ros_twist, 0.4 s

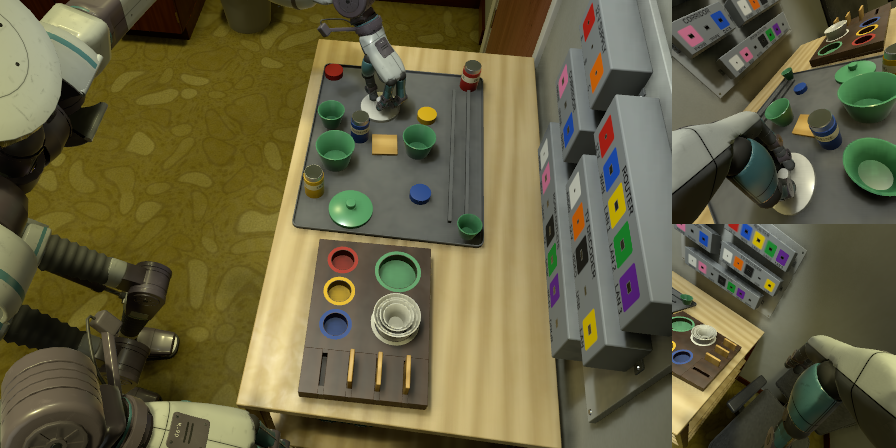R 576 -395 321, 0 0 -100, 100 0 0, 119, tips 21 -14 152, 30 130 154, 6 130 155. L 707 495 39, -1 0 -100, -79 61 1, 14, tips 22 -35 153, 34 -67 155, 9 -73 154. Base. Camera 727 -524 1060, -7 54 -84, 99 12 -1

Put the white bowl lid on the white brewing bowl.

right_twist: {linear: {x: 0.000, y: 0.000, z: 0.000}, angular: {x: 0.00, y: 0.00, z: 0.00}}
right_gripper: {position: 0.119}
right_thumb: {thumb_x: 0.000, thumb_y: 0.000, thumb_z: 0.000}
right_index: {index_x: 0.000, index_y: 0.000, index_z: 0.000}
right_middle: {middle_x: 0.000, middle_y: 0.000, middle_z: 0.000}
left_twist: {linear: {x: 0.000, y: 0.000, z: 0.017}, angular: {x: 0.00, y: 0.00, z: 0.00}}
left_gripper: {position: 0.000}
left_thumb: {thumb_x: 0.000, thumb_y: -0.018, thumb_z: -0.003}
left_index: {index_x: -0.001, index_y: 0.002, index_z: -0.003}
left_middle: {middle_x: 0.000, middle_y: 0.008, middle_z: -0.003}
cmd_vel: {linear: {x: 0.000, y: 0.000}, angular: {z: 0.000}}
